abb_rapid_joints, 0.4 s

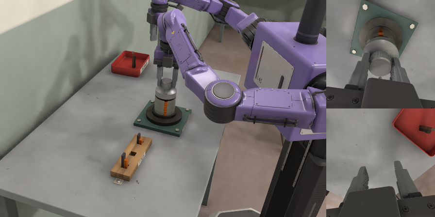R joints 140 94 59 111 -33 -139 51, 396 -463 186, 0 1 -100, 35 -94 -1, 50. L joints 83 -14 109 72 -52 -138 -155, 415 -164 152, 0 0 -100, 94 -34 0, 40. Torso joints 727. Base. Camera 674 861 722, -20 -82 -54, -98 19 7
T_ROB_R: MoveAbsJ [139.7,93.8,58.9,110.8,-32.5,-138.8,51.5], vmax, fine, tool0;
T_ROB_R: g_MoveTo 50.2;
T_ROB_L: MoveAbsJ [82.5,-13.7,109.5,72.1,-51.8,-137.6,-155.0], vmax, fine, tool0;
T_ROB_L: g_MoveTo 40.2;
Set_torso [727.1];
Set_base [0.0,0.0,0.0];

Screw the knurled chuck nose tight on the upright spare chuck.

T_ROB_R: MoveAbsJ [139.6,93.8,58.9,110.7,-32.6,-138.8,51.4], vmax, fine, tool0;
T_ROB_L: g_MoveTo 51.7;
Set_base [-0.1,0.0,0.0];
